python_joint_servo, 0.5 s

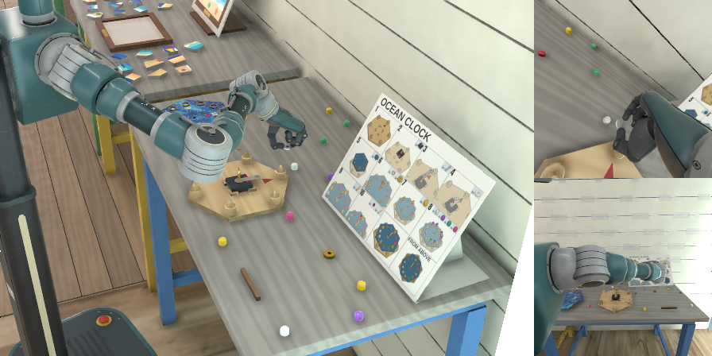R joints 49 65 -59 111 37 -74 67, 544 -295 72, 0 -2 -100, 94 -35 1, 7, tips 18 31 107, 18 61 108, 6 44 64, -10 42 58, -21 41 52. Torso joints 734. Base. Camera -460 -1565 1049, 50 67 -55, 81 -59 0
arm.servo_j([0.851, 1.128, -1.024, 1.943, 0.654, -1.292, 1.173])
arm.gripper.move(0.007)
arm.move_thumb(0.018, 0.031, 0.107)
arm.move_index(0.018, 0.061, 0.108)
arm.move_middle(0.006, 0.044, 0.064)
arm.move_ring(-0.010, 0.042, 0.058)
arm.move_little(-0.021, 0.041, 0.052)
torso.move(0.734)
base.move(0.000, 0.000, 0.000)

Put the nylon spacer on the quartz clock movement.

arm.servo_j([0.691, 1.412, -1.003, 2.358, 0.617, -1.345, 1.453])
arm.gripper.move(0.000)
arm.move_thumb(0.018, 0.034, 0.105)
arm.move_index(0.018, 0.056, 0.106)
arm.move_ring(-0.010, 0.041, 0.058)
